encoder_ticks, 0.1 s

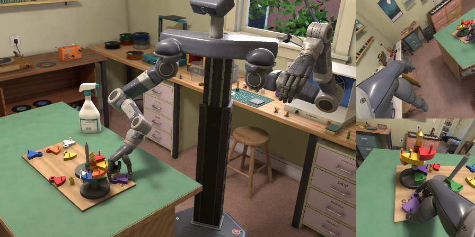R joints 75 49 -110 107 3 -71 115, 494 -271 26, 38 25 -89, 54 -84 0, 40, tips 15 9 124, 16 84 126, 6 44 71, -10 40 63, -21 40 57. L joints 72 88 -25 98 -83 115 -172, 372 340 437, 2 -5 -100, -92 38 -4, 96, tips 15 12 123, 21 -106 124, 4 -106 125, -13 -107 122, -28 -104 102. Torso joints 646. Base. Camera 1634 304 885, -87 -25 -42, -29 96 3
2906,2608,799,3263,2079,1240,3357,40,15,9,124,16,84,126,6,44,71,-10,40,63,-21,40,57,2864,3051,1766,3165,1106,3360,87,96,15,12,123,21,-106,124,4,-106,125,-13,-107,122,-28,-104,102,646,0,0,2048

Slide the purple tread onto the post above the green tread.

2908,2618,811,3281,2096,1230,3343,24,16,22,123,16,72,124,6,44,68,-10,40,60,-21,40,55,2864,3051,1766,3165,1106,3360,87,96,15,12,123,21,-106,124,4,-106,125,-13,-107,122,-28,-104,102,646,0,0,2048
